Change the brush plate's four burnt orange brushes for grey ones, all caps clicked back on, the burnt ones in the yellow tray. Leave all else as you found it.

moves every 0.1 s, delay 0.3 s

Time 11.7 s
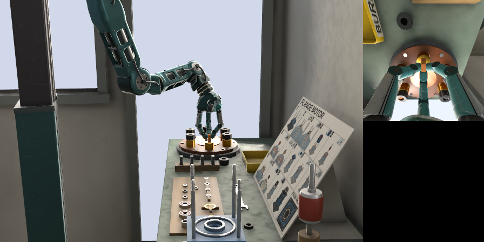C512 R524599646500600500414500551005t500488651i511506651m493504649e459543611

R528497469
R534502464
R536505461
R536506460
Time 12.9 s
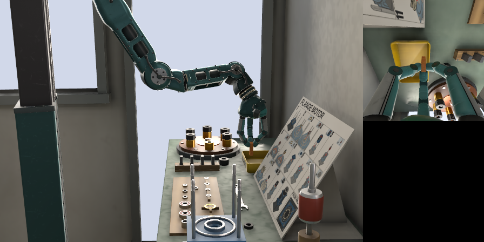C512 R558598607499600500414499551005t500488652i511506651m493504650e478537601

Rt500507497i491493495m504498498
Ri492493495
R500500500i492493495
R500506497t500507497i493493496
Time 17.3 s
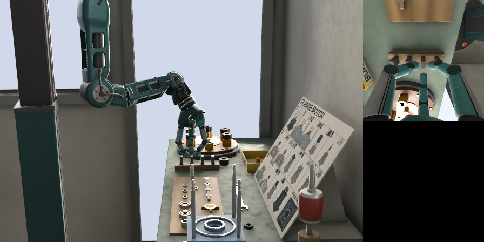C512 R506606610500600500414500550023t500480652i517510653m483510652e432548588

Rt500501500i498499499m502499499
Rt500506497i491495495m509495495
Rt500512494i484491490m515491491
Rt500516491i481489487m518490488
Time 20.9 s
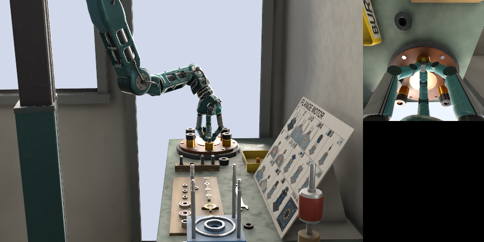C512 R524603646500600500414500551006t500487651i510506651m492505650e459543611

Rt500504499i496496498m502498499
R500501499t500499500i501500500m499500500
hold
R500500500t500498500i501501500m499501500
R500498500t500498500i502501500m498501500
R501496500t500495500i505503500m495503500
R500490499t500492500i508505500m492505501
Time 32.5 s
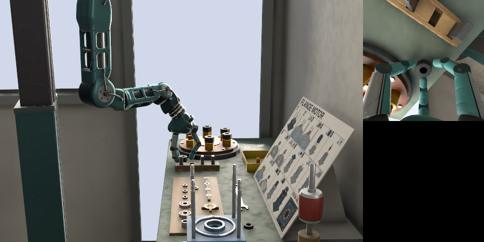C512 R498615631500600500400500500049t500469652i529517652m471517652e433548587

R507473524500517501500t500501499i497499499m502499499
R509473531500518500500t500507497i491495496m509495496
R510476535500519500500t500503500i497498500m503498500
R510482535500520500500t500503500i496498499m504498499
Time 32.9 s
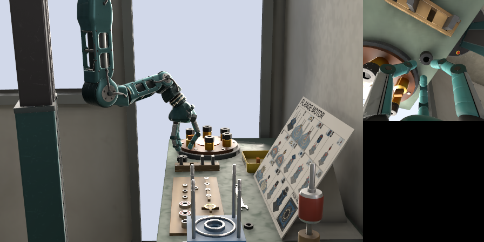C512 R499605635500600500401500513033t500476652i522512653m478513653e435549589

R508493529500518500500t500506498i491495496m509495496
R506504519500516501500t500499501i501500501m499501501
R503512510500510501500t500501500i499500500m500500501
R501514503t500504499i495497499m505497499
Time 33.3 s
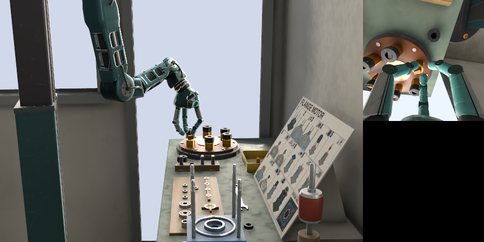C512 R504596650501600501409501541024t500479651i517510651m482510651e446547603

R500513500t500502501i500500502m500500502
R500509499t500502502i500500502m501499502
Rt500501502i500500502m500500502
R500501500t500504501i497498501m503498501
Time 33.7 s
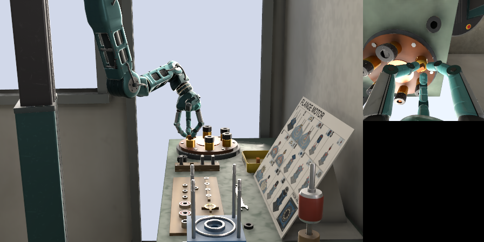C512 R505601654500600500414500551015t500483650i513507650m486508650e451545609

Rt500502499i498499499m503498499
Rt500508496i490494495m510494495
Rt500514493i483490490m518490490
R500494500t500516492i482490489m519489488
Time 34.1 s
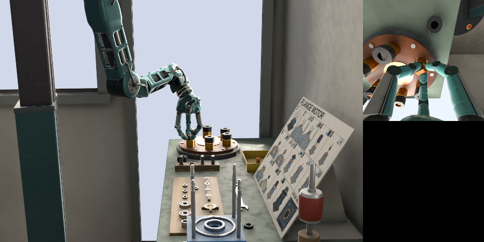C512 R505602654500600500414500551013t500485653i512507652m487508653e451545609

R500487500t500513493i488493492m516491490
R500481500t500510496i492495496m512493493
R501477499i495497497
R510474495500501500500
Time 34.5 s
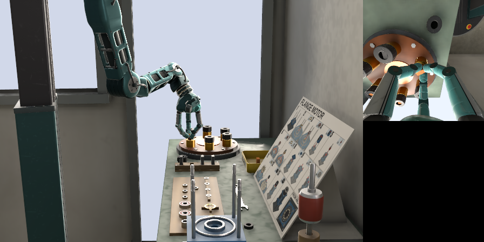C512 R505601654500600500414500551005t500488651i507504650m490506651e451545609

R522475489500502499500t500508496i496498498m510493494
R535482483500502499500t500507496i498499498m508494495
R543490478500503498500t500506497i499499499m507494496
R547497476500504498500i499499499m507494496
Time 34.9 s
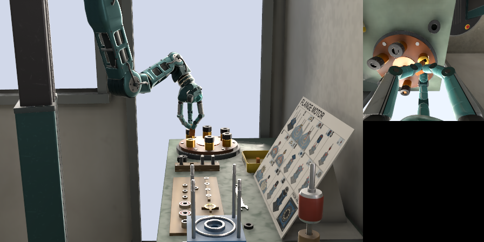C512 R508590652500600501414500552004t500488652i506503649m489506652e452545610

R548501476500504497500t500508496i497498498m509493494
R548504476500503497500t500510495i495497497m511492493
R547506476500504497500m511491493
R547508477501504497500i495496497m511491493
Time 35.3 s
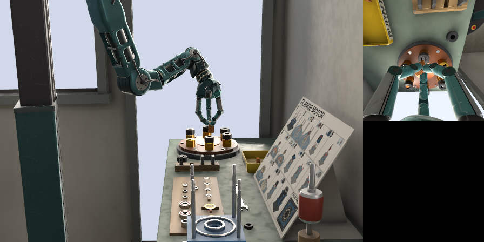C512 R526587642503600501417502556005t500487652i506504649m489506652e459543610

R547511477501504497500m511491493
R545514478501504497500m511490493
R541517479501503496500m511490493
R529517485500503497500i496497498m511490493
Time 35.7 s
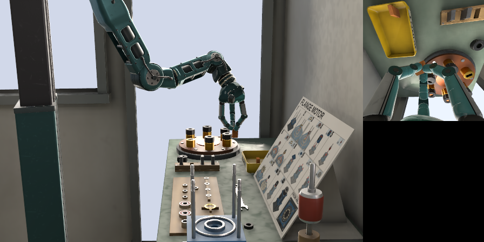C512 R547590632506600502420504560005t500488652i506503649m489506652e470540610

R516515492500502498500t499510495m510490493
R506509498500501498500t499510495m510490493
R501503500t499508496i499498499m507491495
Rt499506497i501500500m505493496
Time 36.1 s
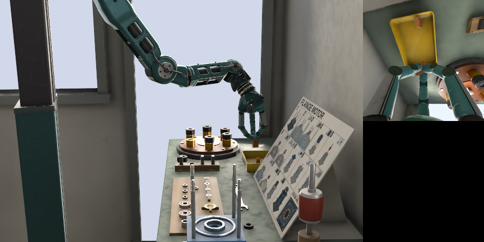C512 R562597624509600502424506564005t500487652i506503649m489506652e482534609

Rt499506497i501500500m505493496
R500501500t499507497m506492496
R500508499t499508496m507492495
R500515498t499508496i498498499m508491495
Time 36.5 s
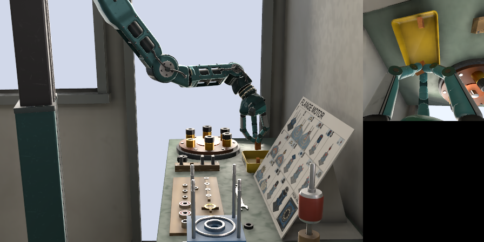C512 R563598624510599502424507565006t500487652i507504650m489506652e483533609

R500518498t499508496i498498499m508491494
R501518499t499509496i498498499m508490494
R501515500t499509496m508490494
R500512500t499507496i499499499m507492495
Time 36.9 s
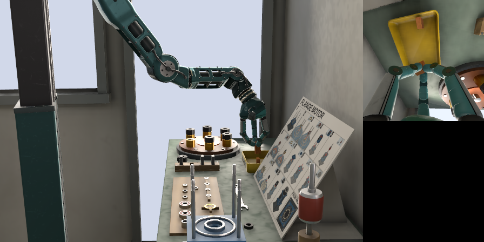C512 R563603623510599502424507565005t500488652i507504650m489506652e483533609

R499508500t500503499i500499500m503497499
R500505500t500499500i501500500m499500500
Rt500499500i501501500m499501500
Rt500498500i502501500m498501500
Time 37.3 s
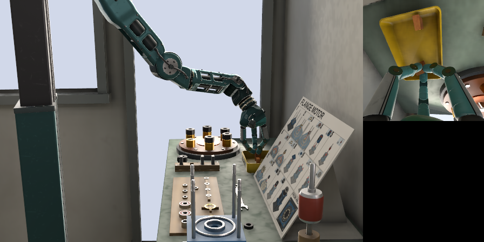C512 R563609623510599502424507565005t500487652i506504650m489506652e486531610

Rt500498499i503502500
Rt500495500i506504501m496503500
Rt500492500i510506502m493504500
R500496500i509505502
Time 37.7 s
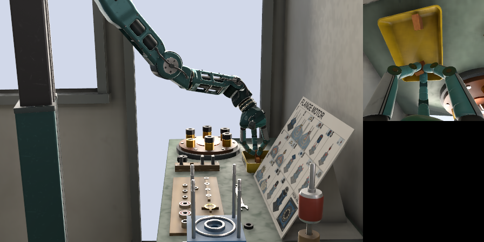C512 R563609623510599502424507565009t500485652i508504650m487507652e486530610

R499492500i507504501
R499488500i504502501
R499486500t500502500i499500501m501499500
R494487497501504501500i498499499m503498499
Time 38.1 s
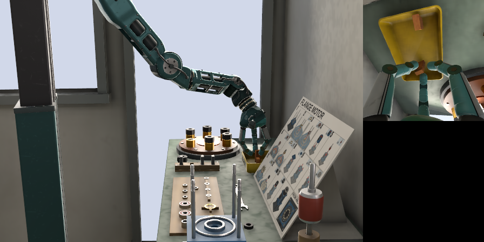C512 R563608623510599502424507565026t500478652i517510652m481511652e486531610

R487489494501508501500t500507497i491495496m509495496
R479492490501513502500t500499500i499500500m500500501
R472496487501517503500t500504498i494497498m505497498
R468498486501519503500t500498502i503502502m497502502
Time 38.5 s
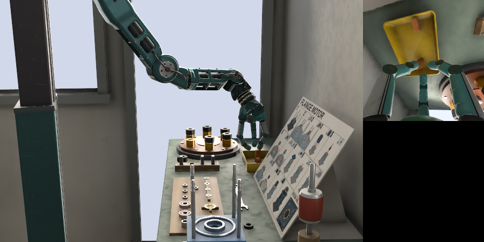C512 R561603622510599502427506568025t500479652i517510652m482510652e483533609

R467499486500520503500t500501500i498499500m503498499
R467500485500520503500t500506498i492495496m509495496
R468501485500519503500t500500501i503501502m498501502
R467502485500519503500i505503502m496503502
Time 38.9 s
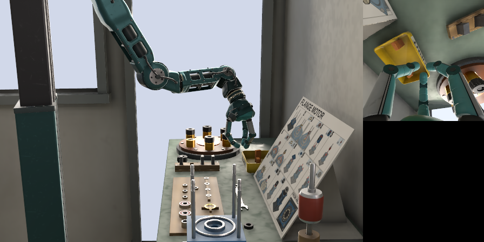C512 R549601617507600502446503584019t500481651i514508651m485509651e475538606

R468502486500519503500t500496502
R471501487500519503500i503502501
R476501489500519503500
R483501492500516503500
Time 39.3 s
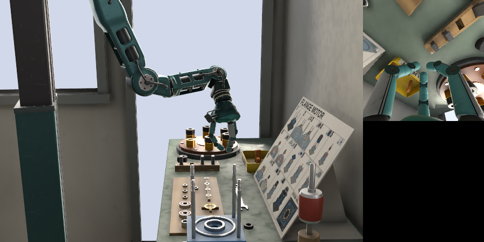C512 R534601611504600501472501596019t500481652i515509652m485509652e467542603

R490501495500512502500
R495501498
R499501499500502501500
R500500500
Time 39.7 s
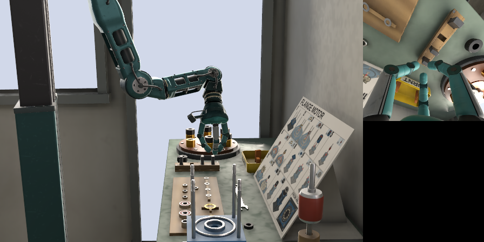C512 R525602607501600500497500600023t500481652i517510652m483510652e462544601

hold
hold
R500504500
R500509500
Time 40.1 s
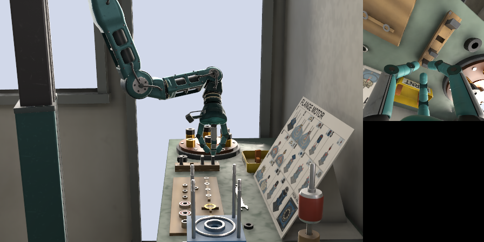C512 R524602606500600500501500600023t500481652i517510652m483510652e462544600

R500512500
R501512500t500502500i498499500m502499500
R500509500t500505500i496498500m504498500
R500506500
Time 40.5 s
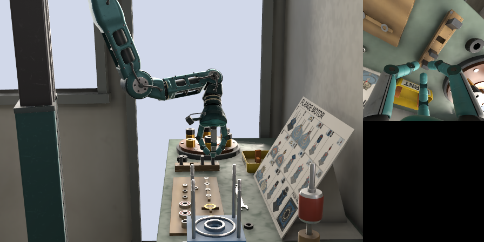C512 R524605606500600500501500600023t500481652i517510652m483510652e463544600

R500504500t500505500i496498500m504498500
Rt500501499i498499499m502499499
Rt500506497i492495496m508495496
Rt500501500i499499500m501499500
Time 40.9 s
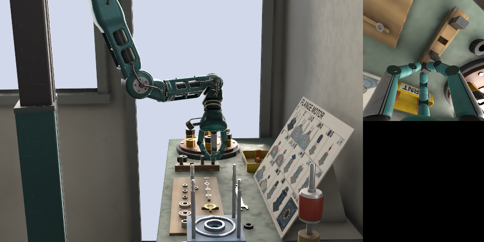C512 R524608606500600500501500600015t500485652i514508652m486508652e463544600

Rt500506498i492495496m508495496
R500495500t500510495i485491491m515491491
R499489500t500513493i481489488m519489488
R499485500t500511494i483490489m517490489
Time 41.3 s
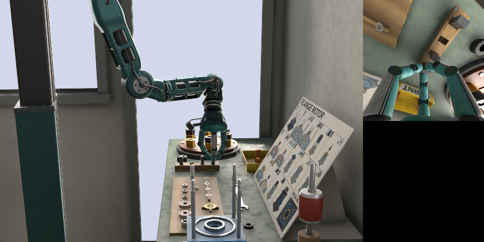C512 R524608606500600500501500600010t500488651i512507652m488507652e463544601

R500483500t500510495
R500485502499496500500t500509495i484491490m516491490
R499488504499490500500
R497491507500485501500t500508496m515492491
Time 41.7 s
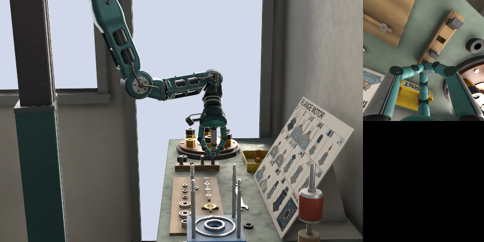C512 R524603606500600500501500600006t500491650i511506651m490506651e462544600

R496491511500483500500i485492491
R495492515500481500500
R494493517500480500500
R494494518501480500500t500507496i486492491m514492491
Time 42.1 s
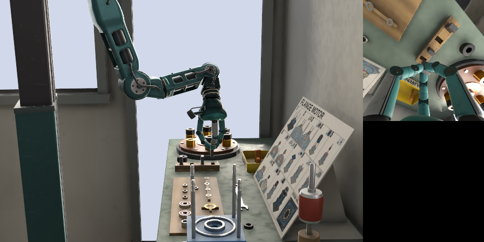C512 R523598609500600500485500599006t500491650i511506651m489506651e461545600

R494494518501481500500
R494495518500481500500m514493492
R494496519500481500500
R493497519500481500500t500508496i485492491m515492491
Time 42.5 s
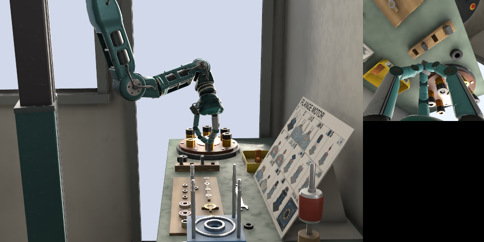C512 R521595616500600500457500590006t500491650i511506651m489506651e456546601

R493497519500480500500
R494497519501480500500
R494497519501481500500
R493497519500481500500
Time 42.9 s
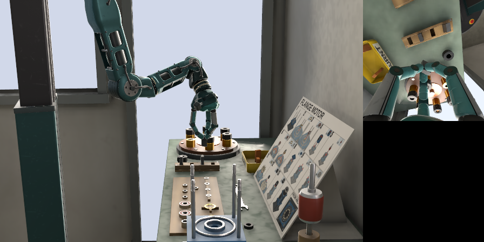C512 R518594624500600499433501574006t500491650i511506651m489506651e453546601

R493498519500481500500
R493499519501481500500t500507496i486493491m514493491
R494499518501481500500
R494499519500480500500
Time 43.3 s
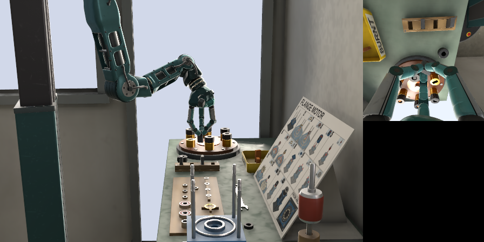C512 R516592633500600499414501551006t500491650i511506651m489506651e450547601

R494499519500481500500t500508496i484492491m515492491
R493499519501481500500t500509495i483491490m517492490
R493499519501480500500m517491490
R494500519500480500500i483491490m517492490
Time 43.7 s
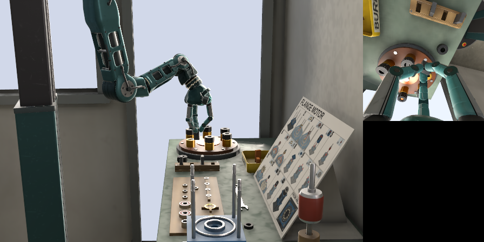C512 R513592641500600499403500524006t500491650i511506651m489506651e449547601

R494500518500481500500i483492490m517492490
R495501516501481501500
R496501513501481501500i483492490m516492490
R497502510501481500500i483492490m516492490
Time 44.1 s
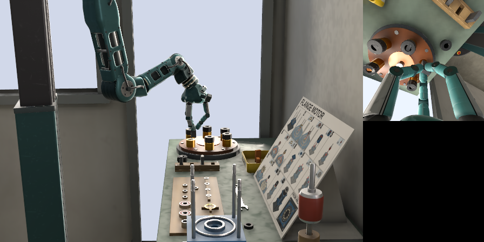C512 R510592649500600499400500495006t500491650i511506651m490506651e448547602

R497503508500481500500i484492490m516492490
R498502505500483500500i484492490m516492490
R499502503501486500500i484492490m516492490
R499502501501492500500i483492490m516492490
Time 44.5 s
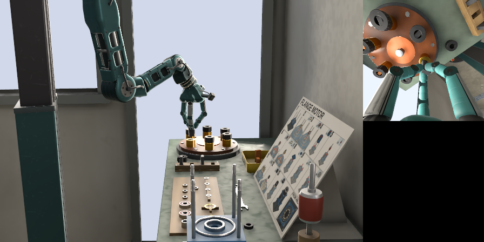C512 R509593655500600500406500467006t500491650i511506651m489506651e447547602

Ri483492490m516492490
R500500499i483492490m517492490
R500500499500500500500t500508496i483492490m517492490
Ri483492490m516492490
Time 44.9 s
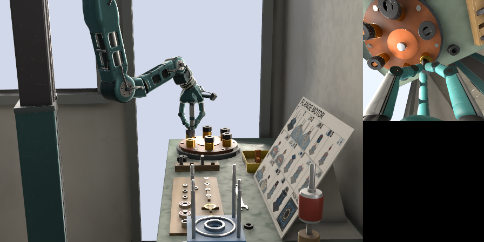C512 R508593656500600500413500451006t500491650i511506651m489506651e447547601

Ri483492490m516493490
R500502500i484493490m516493490
R499505499i484493490m516493490
R499507498i484493491m516493491
